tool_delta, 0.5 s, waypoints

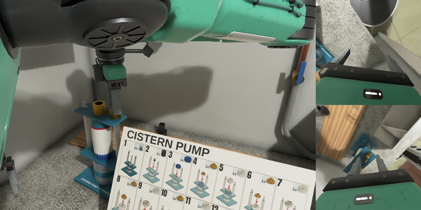R -112 324 622, 0 100 0, 34 0 -94, 46. L -386 460 440, 0 100 0, -93 0 -36, 110. Base. Camera 1402, 0 46 89, 100 0 0

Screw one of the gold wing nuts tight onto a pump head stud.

R500500525500501545500 L500500500500500500500 B500500500
